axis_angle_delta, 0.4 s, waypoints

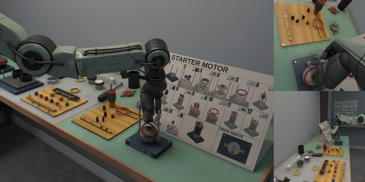R 706 138 69, 5 -35 -93, -14 92 -36, 0, tips 22 49 129, 25 62 131, 8 53 78, -13 51 69. Base. Camera 764 -689 580, -10 90 -42, 99 11 -1

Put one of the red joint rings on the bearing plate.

position: 0.1 0.1 -0.6; rotation: -0.99 -0.11 -0.01 0.8; thumb: 0.1 0.5 -0.2; index: 0.1 -0.4 -0.2; middle: 0.0 0.0 0.0; ring: 0.0 -0.1 0.1
base: 0.0 0.0 0.0
